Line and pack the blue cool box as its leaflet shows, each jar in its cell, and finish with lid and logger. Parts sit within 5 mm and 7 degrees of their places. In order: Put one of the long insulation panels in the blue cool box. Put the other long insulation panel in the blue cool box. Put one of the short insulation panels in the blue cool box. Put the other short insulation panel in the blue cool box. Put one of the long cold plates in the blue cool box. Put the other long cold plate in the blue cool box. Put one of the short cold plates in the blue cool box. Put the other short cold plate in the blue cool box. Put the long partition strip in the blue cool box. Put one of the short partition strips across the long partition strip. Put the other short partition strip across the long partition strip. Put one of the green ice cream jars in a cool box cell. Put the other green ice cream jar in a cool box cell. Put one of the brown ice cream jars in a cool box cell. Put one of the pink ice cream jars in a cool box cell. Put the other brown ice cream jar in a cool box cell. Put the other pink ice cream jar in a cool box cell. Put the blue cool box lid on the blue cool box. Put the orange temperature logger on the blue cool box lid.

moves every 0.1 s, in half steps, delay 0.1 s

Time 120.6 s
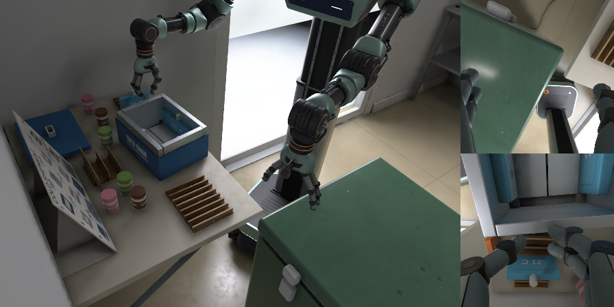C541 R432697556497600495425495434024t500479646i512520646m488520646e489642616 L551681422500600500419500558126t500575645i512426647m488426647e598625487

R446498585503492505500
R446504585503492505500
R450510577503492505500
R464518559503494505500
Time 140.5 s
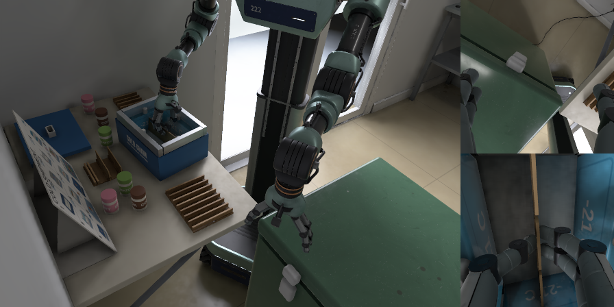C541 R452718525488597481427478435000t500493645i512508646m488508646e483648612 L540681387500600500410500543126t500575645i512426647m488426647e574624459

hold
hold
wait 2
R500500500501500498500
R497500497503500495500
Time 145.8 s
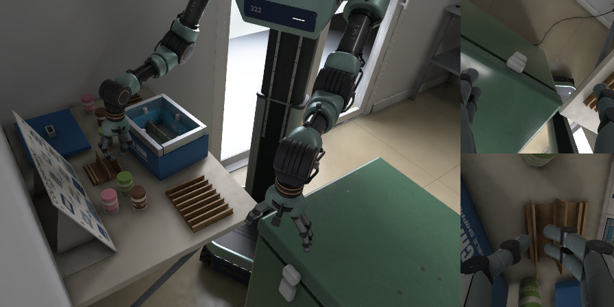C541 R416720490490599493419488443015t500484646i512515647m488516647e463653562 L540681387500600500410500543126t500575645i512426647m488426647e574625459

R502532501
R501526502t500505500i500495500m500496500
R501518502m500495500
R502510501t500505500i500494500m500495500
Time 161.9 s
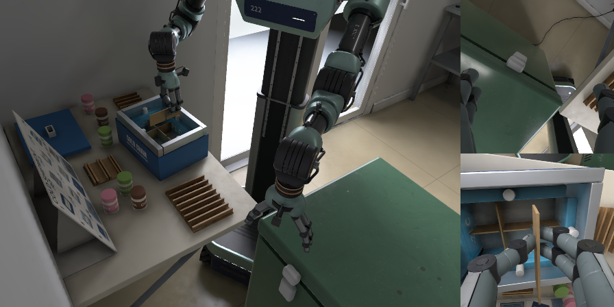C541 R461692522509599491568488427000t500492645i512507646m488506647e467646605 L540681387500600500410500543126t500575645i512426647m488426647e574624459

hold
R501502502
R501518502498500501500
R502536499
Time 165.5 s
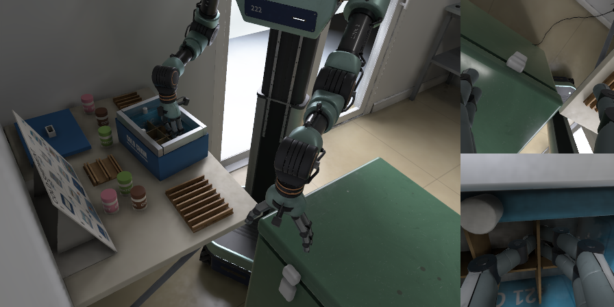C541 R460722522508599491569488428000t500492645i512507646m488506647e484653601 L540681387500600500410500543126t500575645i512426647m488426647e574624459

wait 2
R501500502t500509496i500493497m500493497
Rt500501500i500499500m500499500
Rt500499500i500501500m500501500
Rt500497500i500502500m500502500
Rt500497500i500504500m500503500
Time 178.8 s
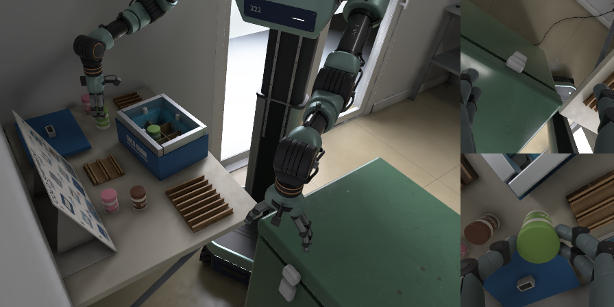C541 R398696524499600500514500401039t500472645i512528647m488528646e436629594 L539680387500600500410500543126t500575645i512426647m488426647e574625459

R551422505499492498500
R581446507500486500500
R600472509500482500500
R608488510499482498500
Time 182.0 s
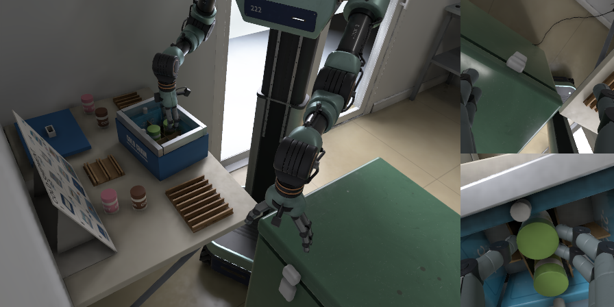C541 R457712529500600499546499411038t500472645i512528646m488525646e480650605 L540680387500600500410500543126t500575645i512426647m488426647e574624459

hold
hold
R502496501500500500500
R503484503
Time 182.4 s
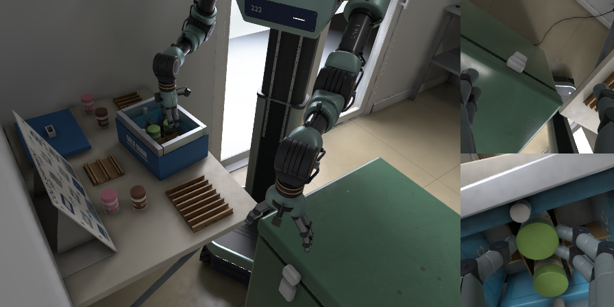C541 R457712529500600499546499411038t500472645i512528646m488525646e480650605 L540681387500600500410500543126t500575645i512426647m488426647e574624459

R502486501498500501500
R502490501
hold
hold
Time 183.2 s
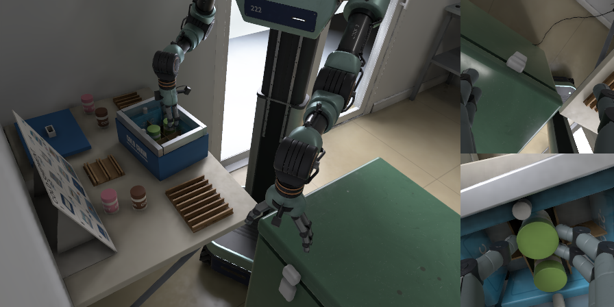C541 R456711529500600499546499411038t500472645i512528646m488526646e479650606 L540681387500600500410500543126t500575645i512426647m488426647e574624459

R496504501
R501508502
R502508501
hold
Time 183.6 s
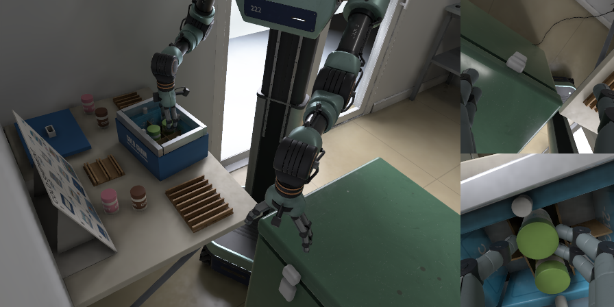C541 R456712529500600499545499411038t500472645i512528646m488526646e479650606 L540680387500600500410500543126t500575645i512426647m488426647e574624459

R502498501
hold
R501498502
hold
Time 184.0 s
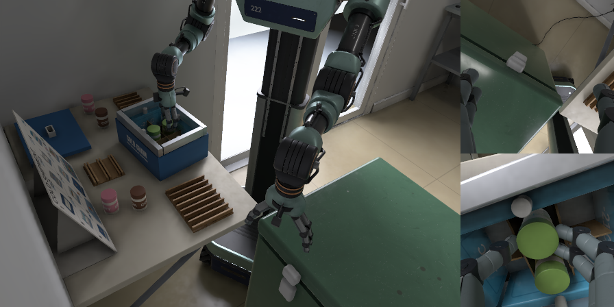C541 R456712529500600499545499411038t500472645i512528646m488526646e479650605 L540681387500600500410500543126t500575645i512426647m488426647e574624459

hold
hold
R502500501t500508498i500493498m500496499
Rt500501500i500499500m500499500
Rt500499500i500501500m500501500
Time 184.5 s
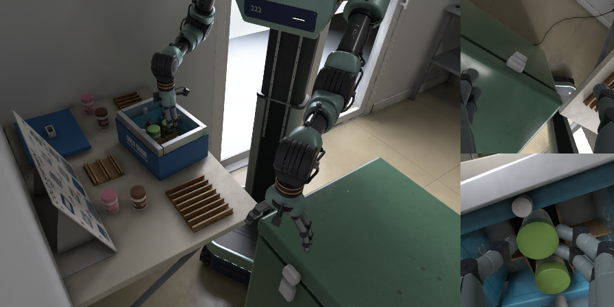C541 R456712529500600499545499411038t500472645i512528646m488526646e479650606 L540680387500600500410500543126t500575645i512426647m488426647e574624459

R501494502t500498500i500502500m500503500
R501474502t500497500i500504500m500504500
R496450501500502500500t500497500
R473438501500510500500m500503500
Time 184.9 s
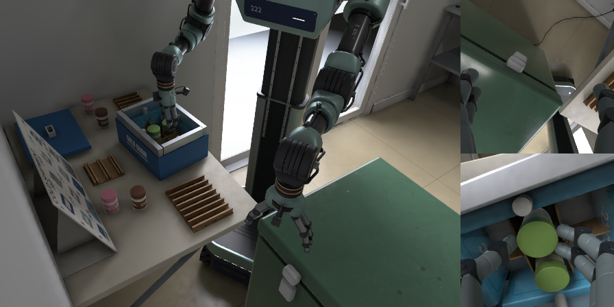C541 R456710529500600499545499411043t500469645i512530646m488528646e477649606 L540681387500600500410500543126t500575645i512426647m488426647e574624459

R446440500500520500500t500496500i500503500m500505500
R418456497500526500500t500496500i500504500m500506500
R399474494500532500500
R391490496500532500500
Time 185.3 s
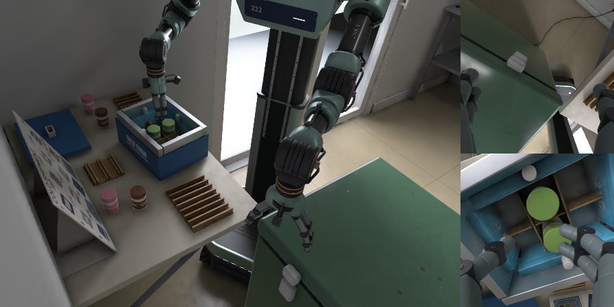C541 R445698528500600499534500406051t500465645i512534646m488533646e457640607 L540680387500600500410500543126t500575645i512426647m488426647e574624459

R389496497500530500500m500501501
R391498496500530500500t500499500
R393500495500532500500
R393506495500532500500
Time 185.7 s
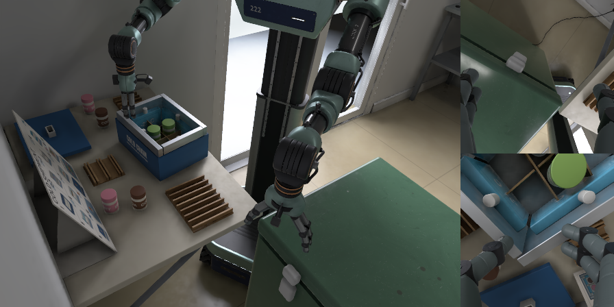C541 R421697527500600500511500401055t500463645i512536646m488536647e441629603 L539681387500600500410500543126t500575645i512426647m488426647e574624459

R395514495501530502500
R405528494501530502500
R424542495501528502500
R454548500501518502500
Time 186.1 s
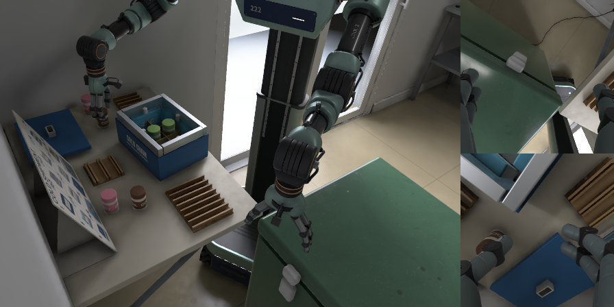C541 R398701525501600500487500401055t500463645i512536646m488536647e438631593 L539680387500600500410500543126t500575645i512426647m488426647e574625459

R484542500
R498524501
hold
hold
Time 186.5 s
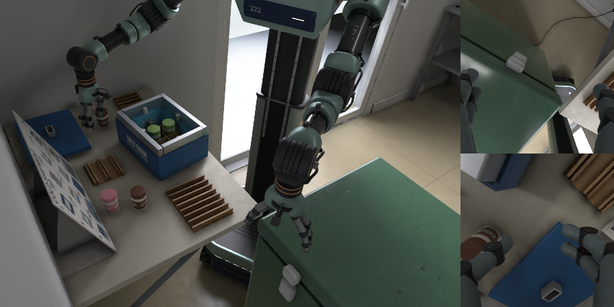C541 R391710525501600500479501402055t500463645i512536646m488536647e440636586 L539681387500600500410500543126t500575645i512426647m488426647e574625459

hold
B500500499
B500500489
B500500471
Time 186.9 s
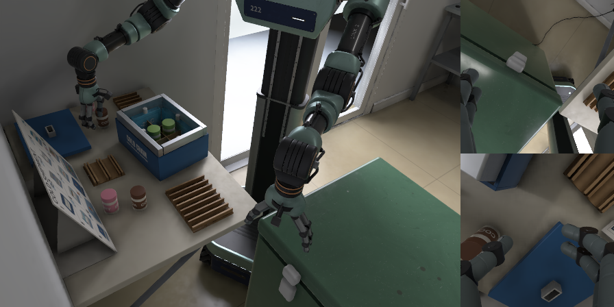C541 R391710525500600500480500402055t500463645i512536646m488536647e440636586 L539680387500600500410500543126t500575645i512426647m488426647e574625459

R503498503 B500500455
B501500449
B501499453
B500499467
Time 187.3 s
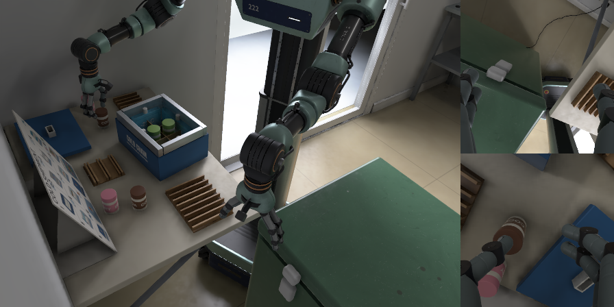C541 R388710544500600501468501405056t500463645i512536646m488536647e444636599 L520681390500600500415500553126t500575645i512426647m488426647e562625458

B500500485
hold
hold
hold
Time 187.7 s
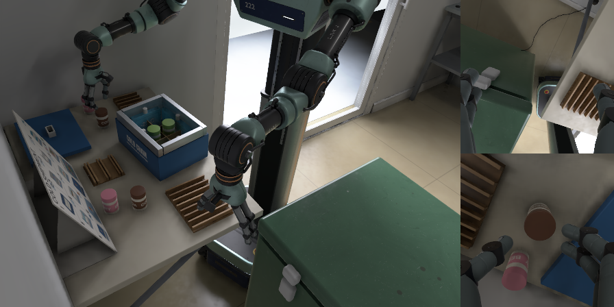C541 R387710555500600500463500407056t500463645i512536646m488536647e446636606 L509680393500600500419501558126t500575645i512426647m488426647e556624458

hold
R499500504
hold
hold
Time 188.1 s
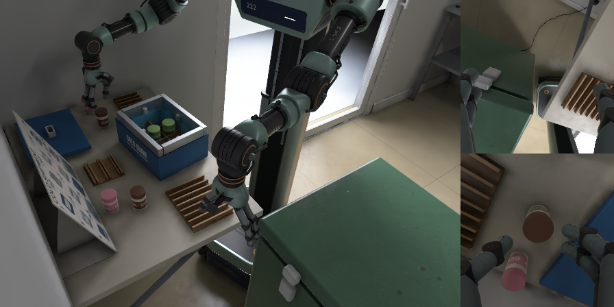C541 R388710554500600500463500407056t500463645i512536646m488536647e446636606 L509681393500600500419500558126t500575645i512426647m488426647e556625458

hold
R504498499
R504514499
R504530499
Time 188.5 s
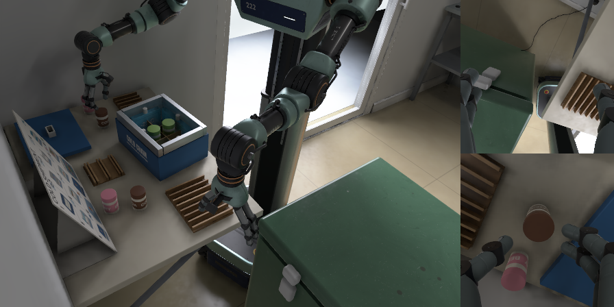C541 R387710554500600500463500407056t500463645i512536646m488536647e446636606 L509681393500600500419500558126t500575645i512426647m488426647e556625458

R504536499
R504534499
R502530499
R504526499t500504500i500496500m500496500
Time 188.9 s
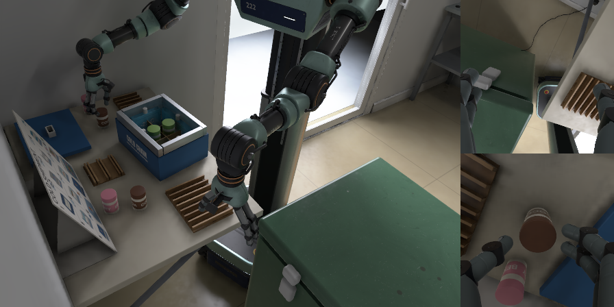C541 R387718554500600500463500407056t500463645i512536646m488536647e448639602 L509680393500600500419500558126t500575645i512426647m488426647e556625458

R502516501t500505500i500495500m500495500
R504508501m500495500
Rt500505500i500495500m500495500
R502498501t500505500i500495500m500494500
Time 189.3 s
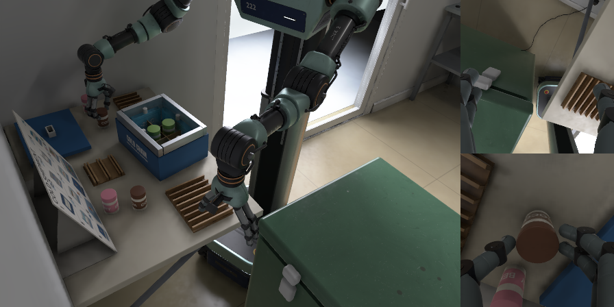C541 R388722553500600500463501407048t500467645i512532646m488532647e449641599 L509681393500600500419500558126t500575645i512426647m488426647e556625458

Rt500505500i500495500m500494500
Rt500500501i500495500m500498500
Rt500501500i500499500
Rt500506498i500497499m500495498
Rt500512497i500494499m500491498
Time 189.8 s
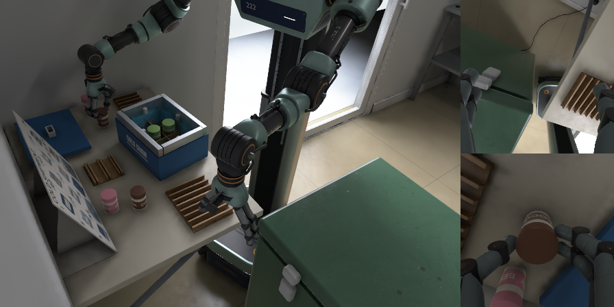C541 R388722553500600500463500407041t500469646i512528647m488528647e449641599 L509681393500600500419500558126t500575645i512426647m488426647e556625458

Rt500515496i500491498m500489497
R502494501
R502474501i500490497m500488497
R502448499
R504418499
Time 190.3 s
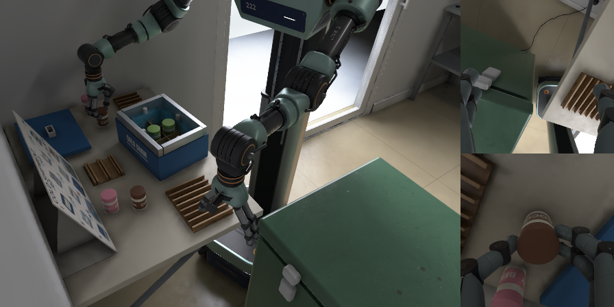C541 R387720554500600500463500407039t500471645i512527646m488528647e449640600 L509681393500600500419500558126t500575645i512426647m488426647e556625458

R506400500498500501500i500491498
R515394500
R528394497
R551408490500494500500
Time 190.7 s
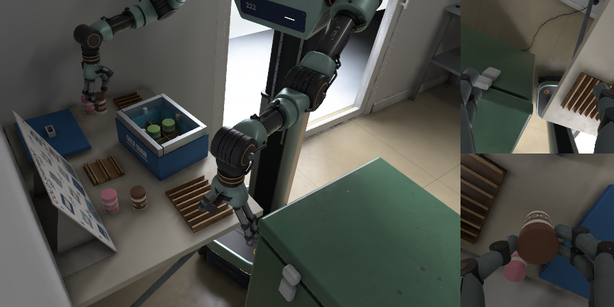C541 R388701553499600500463499407039t500471645i512527646m488527647e444632610 L509680393500600500419500558126t500575645i512426647m488426647e556625458

R571422485500488500500
R588442483501484498500
R598458480501482498500
R604474478499482498500
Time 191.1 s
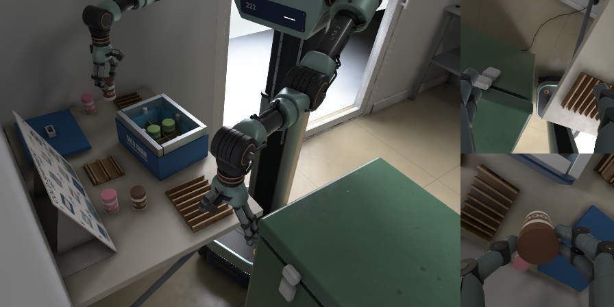C541 R402685550499600500470500405039t500471645i512527646m488527647e440620620 L509680393500600500419500558126t500575645i512426647m488426647e556624458

R606482478498482499500
R606488480500484500500
R608490479500486500500
R604496478500486500500
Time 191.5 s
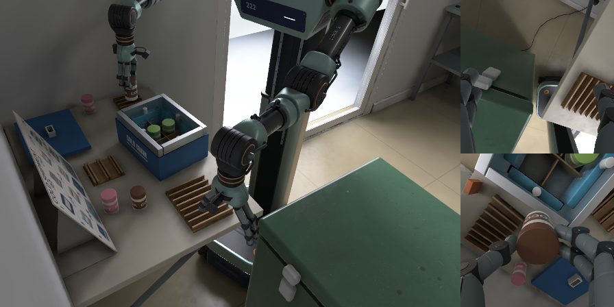C541 R424681546499600500483500401039t500471645i512527646m488527647e444622623 L509680393500600500419500558126t500575645i512426647m488426647e556624458

R600502479500486500500
R574512484499488498500
R547518491499490498500
R520512499502494499500
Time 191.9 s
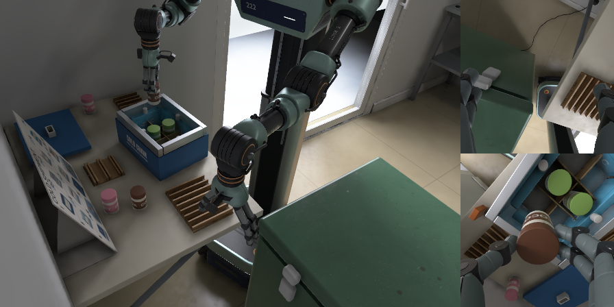C541 R444682541500600500493500400039t500471645i512527646m488527647e462642617 L509680393500600500419500558126t500575645i512426647m488426647e556624458

R506504500
hold
hold
R502498501
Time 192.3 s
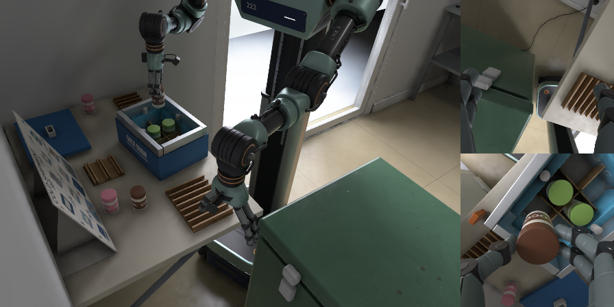C541 R446684541500600500495500400039t500471645i512527646m488527647e468646615 L509681393500600500419500558126t500575645i512426647m488426647e556624458

hold
R502508501
R502528501
R502546501
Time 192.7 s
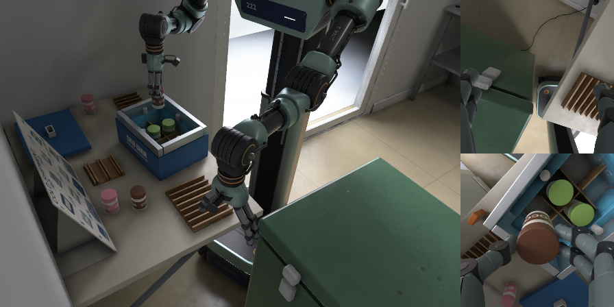C541 R446686541500600500495500400039t500471645i512527646m488527647e469646615 L509680393500600500419500558126t500575645i512426647m488426647e556624458

R502556501
R502562501
R502562501
R502560501
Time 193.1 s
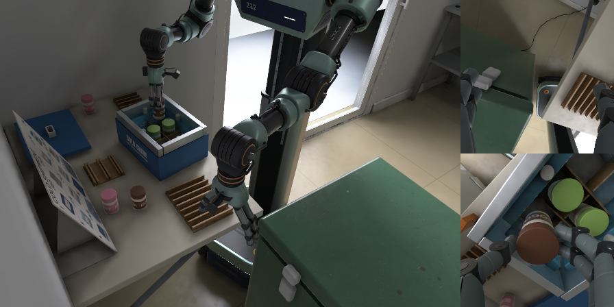C541 R446699541500600501495501400039t500471645i512527646m488527647e477650613 L509681393500600500419500558126t500575645i512426647m488426647e556624458

R502556501
R502546501
R501530502
R501520502
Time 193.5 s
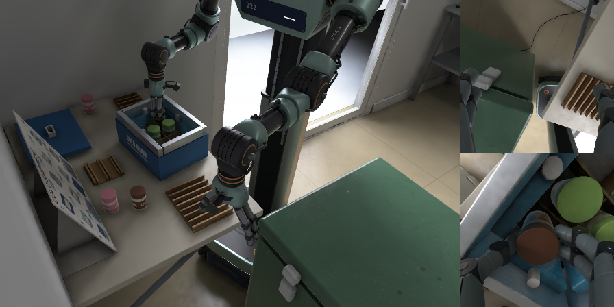C541 R446710541500600501495501400039t500471645i512527646m488527647e484653611 L509681393500600500419500558126t500575645i512426647m488426647e556624458

R502516501
R502510499
R502504501
hold
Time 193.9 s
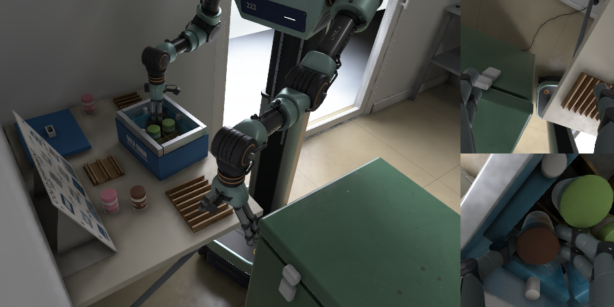C541 R446713541500600501495501400039t500471645i512527646m488527647e486653610 L509680393500600500419500558126t500575645i512426647m488426647e556624458

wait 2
R501500502t500507498i500495499m500494499
R501502502t500501500i500499500m500499500
R502500501t500498500i500502500m500502500
R502494501t500497500i500503500m500503500
R501472502t500496500i500504500m500504500
R497444505t500496500
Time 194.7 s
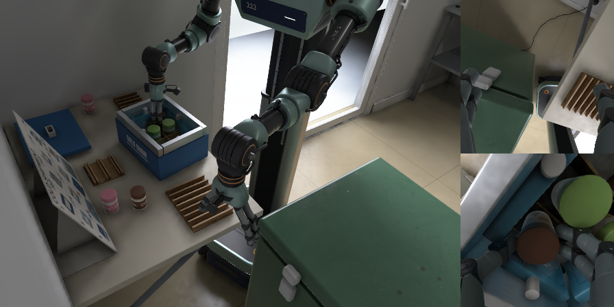C541 R446713541500600500495500400042t500470645i512529646m488530647e485653610 L509681393500600500419500558126t500575645i512426647m488426647e556624458

R480422511498508501500m500503500
R462416521500518500500t500496500i500504500m500504500
R443436528500538500500i500504500m500504500
R432466531500556500500t500497500i500504500
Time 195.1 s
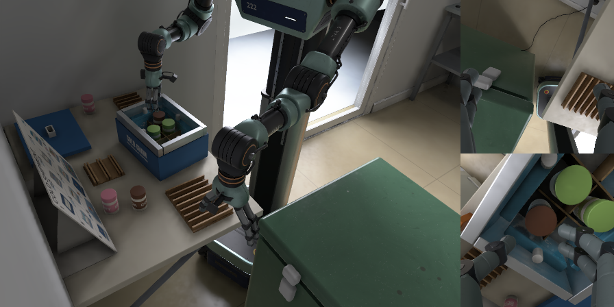C541 R442699543500600500489500401049t500466645i512532646m488533647e472647616 L510680393500600500419500558126t500575645i512426647m488426647e556624458

R421492538500566500500
R410504543500568500500
R408514543500566500500
R405520546498568501500
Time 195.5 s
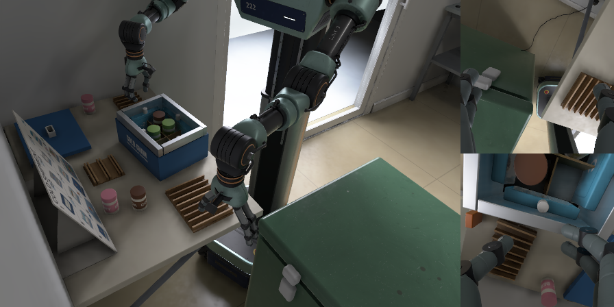C541 R425695550500600501447501415055t500463645i512535646m488536647e452629625 L509680393500600500419500558126t500575645i512426647m488426647e556624458

R405522546498568501500
R405522546501568502500
R406522544501568502500
R410522543501566502500
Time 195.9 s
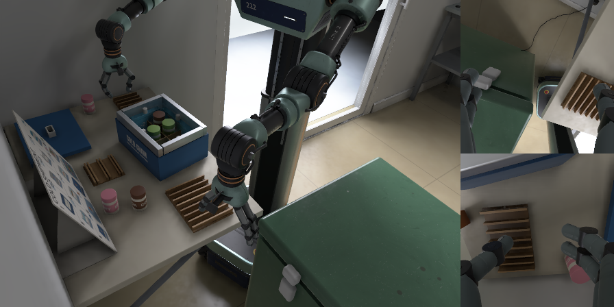C541 R403700560500600500412501452055t500463645i512536646m488536647e445621625 L509680393500600500419500558126t500575645i512426647m488426647e556624458

R408522543501566502500
R408522543501564502500
R408522543501566502500
R415520539501562502500
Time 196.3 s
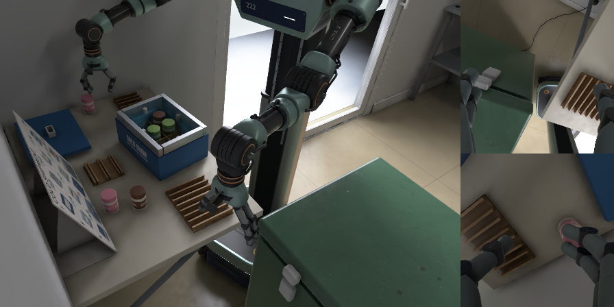C541 R383706569501600500400501499055t500463645i512536646m488536647e442625617 L509680393500600500419500558126t500575645i512426647m488426647e556625458

R436516532501548502500
R460510521501530502500
R482504511501514502500
hold
